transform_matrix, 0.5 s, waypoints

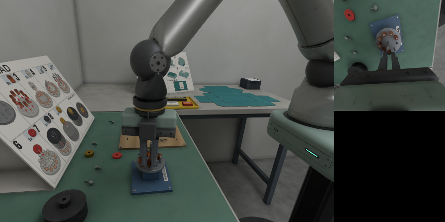R 569 114 874, 0 0 -100, -99 15 0, 11. Base. Camera 588 476 1133, -14 -93 -35, -99 14 4
matrix: -0.153 -0.988 0.003 0.569 -0.988 0.153 0.001 0.114 -0.001 -0.003 -1.000 0.874; gripper: 0.011
base: 0.000 0.000 0.000

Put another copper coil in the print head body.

matrix: -0.153 -0.988 0.002 0.569 -0.988 0.153 0.001 0.114 -0.001 -0.002 -1.000 0.872; gripper: 0.026
base: 0.000 0.001 0.000
